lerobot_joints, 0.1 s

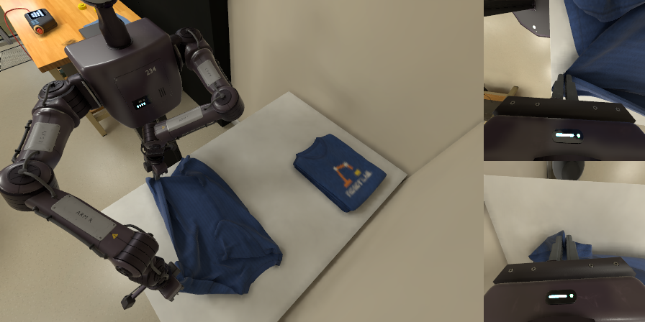R joints 97 33 -116 62 -65 11 23, 641 -291 126, 14 0 -99, -98 -15 -14, 8. L joints 83 -7 -114 111 -55 -18 114, 200 -135 47, -6 -26 -96, 100 1 -7, 4. Torso joints 759. Base. Camera 819 -166 942, -41 35 -84, 65 76 0
{"right_j1.pos": 97.1, "right_j2.pos": 33.2, "right_j3.pos": -116.5, "right_j4.pos": 61.8, "right_j5.pos": -65.0, "right_j6.pos": 11.5, "right_j7.pos": 22.8, "right_grip.pos": 7, "left_j1.pos": 83.0, "left_j2.pos": -7.5, "left_j3.pos": -114.1, "left_j4.pos": 111.0, "left_j5.pos": -54.7, "left_j6.pos": -18.1, "left_j7.pos": 113.8, "left_grip.pos": 3, "t1.pos": 759.5, "forward.pos": 0.0, "left.pos": 0.0, "turn_left.pos": 0.0}

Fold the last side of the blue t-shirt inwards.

{"right_j1.pos": 97.7, "right_j2.pos": 32.8, "right_j3.pos": -113.9, "right_j4.pos": 63.5, "right_j5.pos": -66.4, "right_j6.pos": 10.1, "right_j7.pos": 28.6, "right_grip.pos": 6, "left_j1.pos": 83.2, "left_j2.pos": -7.4, "left_j3.pos": -113.7, "left_j4.pos": 111.1, "left_j5.pos": -55.0, "left_j6.pos": -17.7, "left_j7.pos": 114.0, "left_grip.pos": 1, "t1.pos": 759.5, "forward.pos": 0.2, "left.pos": 0.0, "turn_left.pos": 0.0}
